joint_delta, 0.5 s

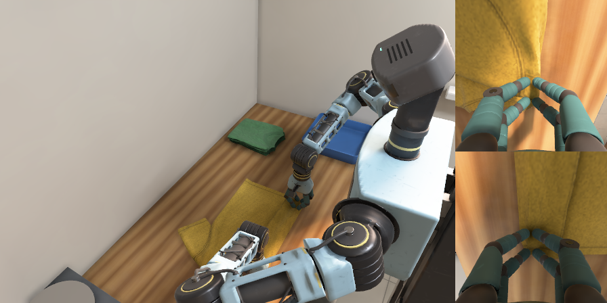R joints 72 61 -115 124 57 -63 73, 316 -220 19, 0 0 -100, 100 0 0, 3, tips 18 -10 131, 19 9 131, -19 9 131, -19 -9 131. L joints 73 44 -116 120 58 -66 86, 316 141 18, 0 0 -100, -100 0 0, 2, tips 18 9 131, 19 -9 131, -19 -9 131, -19 9 131. Torso joints 744. Base. Camera 57 647 987, 42 -65 -63, -86 -51 -4

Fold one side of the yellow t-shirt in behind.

R522521513530524474486503t500497500i500503501m500504501r500496500 L524515516532526473496505t501504500i500496500m500496500r500504500 B500500500
